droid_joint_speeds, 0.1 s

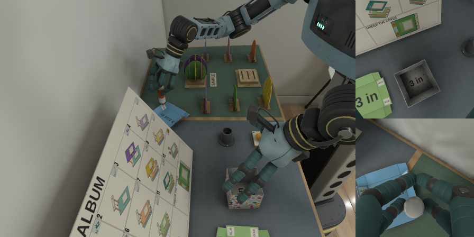R joints 29 36 -30 105 36 -77 109, 579 -201 103, 55 16 -82, 27 -96 0, 0, tips 19 -5 131, 19 9 130, -19 17 131, -19 -19 131. L joints 9 53 -7 135 63 -82 93, 439 199 173, 44 -37 -82, -65 -76 0, 112, tips 19 94 113, 19 -93 114, -19 -93 114, -19 93 114. Torso joints 697. Base. Camera 612 460 600, -10 -70 -71, -97 22 -8

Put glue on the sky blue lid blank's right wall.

[-0.02, 0.00, 0.00, -0.03, -0.01, 0.04, -0.02, 1.00, 0.000, 0.000, 0.000, 0.000, 0.000, 0.000, 0.000, 0.000, 0.000, 0.000, 0.000, 0.000, 0.00, 0.00, 0.00, 0.00, 0.00, 0.00, 0.00, 0.00, 0.000, 0.000, 0.000, 0.000, 0.000, 0.000, 0.000, 0.000, 0.000, 0.000, 0.000, 0.000, 0.000, 0.000, 0.000, 0.00]
